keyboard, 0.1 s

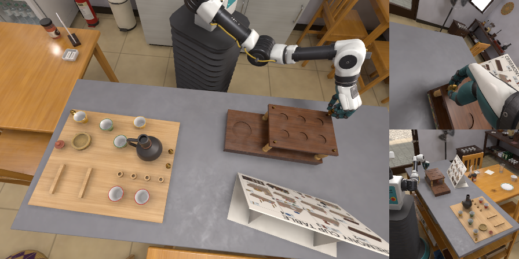R 570 608 358, 0 100 0, 56 0 -83, 13, tips 15 32 124, 23 59 125, 6 61 125, -10 43 56, -22 42 51. Base. Camera 791, 2 91 40, 100 -3 0

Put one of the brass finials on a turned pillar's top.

> f5 x12
